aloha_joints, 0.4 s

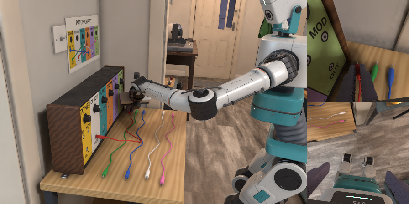R joints 157 1 -108 69 -23 104 -115, 304 28 427, 0 0 -100, 0 -100 0, 128. L joints 60 49 -63 76 91 -47 -29, 662 243 17, 53 -49 -70, -68 -73 0, 11. Torso joints 326. Camera 27 1216 499, 43 -83 -35, -88 -47 4
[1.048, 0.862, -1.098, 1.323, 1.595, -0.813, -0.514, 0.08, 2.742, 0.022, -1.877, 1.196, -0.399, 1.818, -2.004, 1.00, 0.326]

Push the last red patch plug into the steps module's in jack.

[1.058, 0.990, -1.119, 1.551, 1.433, -0.786, -0.191, 0.00, 2.743, 0.022, -1.876, 1.197, -0.399, 1.818, -2.003, 1.00, 0.326]
